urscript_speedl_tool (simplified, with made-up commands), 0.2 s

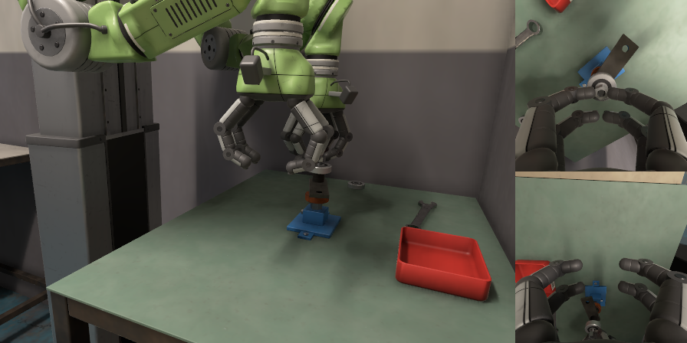R 23 110 448, 0 100 0, -94 0 35, 47, tips 18 -31 131, 18 31 130, -18 32 131, -18 -32 131. L 110 137 641, 0 100 0, -90 0 -43, 14, tips 18 15 131, 18 -15 131, -18 -10 129, -18 10 129. Base. Camera 260, 1 25 97, 100 -3 0

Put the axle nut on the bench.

right: speedl(in_tool([-0.002, 0.001, 0.001, 0.00, 0.00, 0.00]), a=5)
right: rq_move(161)
right: set_thumb([0.000, 0.000, 0.000])
right: set_index([0.000, 0.000, 0.000])
right: set_middle([0.000, 0.000, 0.000])
right: set_ring([0.000, 0.000, 0.000])
left: speedl(in_tool([-0.004, -0.003, -0.026, 0.00, 0.00, 0.00]), a=5)
left: rq_move(255)
left: set_thumb([0.000, 0.000, 0.000])
left: set_index([0.000, 0.000, 0.000])
left: set_middle([0.000, 0.000, 0.000])
left: set_ring([0.000, 0.000, 0.000])
set_base([0.000, 0.000, 0.00])
